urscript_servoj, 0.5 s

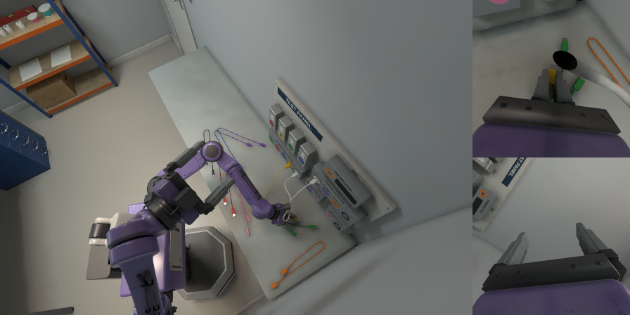R joints 157 1 104 32 89 82 -148, 408 62 785, 71 69 -16, -43 60 68, 94. L joints 107 28 57 97 36 49 70, 653 75 35, 72 -16 -68, -22 -98 1, 15. Torso joints 690. Base. Camera 484 -160 1235, -5 46 -89, 99 -11 -12
servoj([2.7418, 0.0188, 1.8192, 0.5557, 1.5596, 1.4259, -2.5757]) # right
rq_move(0) # right
servoj([1.8642, 0.4908, 0.9891, 1.6854, 0.6281, 0.8615, 1.2299]) # left
rq_move(215) # left
set_torso([0.690])
set_base([0.000, 0.000, 0.0000])

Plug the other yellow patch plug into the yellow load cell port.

servoj([2.7434, 0.0174, 1.8190, 0.5551, 1.5592, 1.4264, -2.5749]) # right
servoj([2.0400, 0.5344, 1.0014, 2.1219, 0.5356, 1.2020, 1.3872]) # left
rq_move(255) # left
